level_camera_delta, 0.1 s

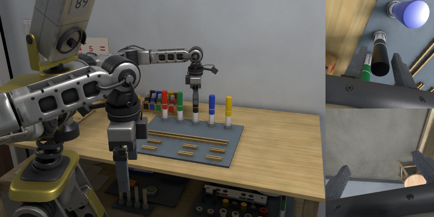R -86 397 629, 0 100 0, 6 0 100, 110. L 128 574 1468, 0 100 0, -11 0 -99, 44. Base. Camera 1524, -1 38 92, 100 4 0

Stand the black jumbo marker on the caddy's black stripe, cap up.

L500500500500500499473 B500500500
